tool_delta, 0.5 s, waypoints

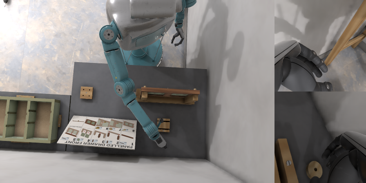R 153 1452 -141, 0 100 0, 56 0 -83, 27, tips 16 18 106, 16 76 108, 6 43 74. L 313 1734 609, -53 60 -60, -84 -35 41, 20, tips 15 -29 124, 23 -64 125, 6 -64 125. Base. Camera 2244, 0 99 12, 100 0 0

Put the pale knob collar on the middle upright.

R501500515500500500497t500503500i500497500m500500500 L500500500500500500501t500500500 B500500500
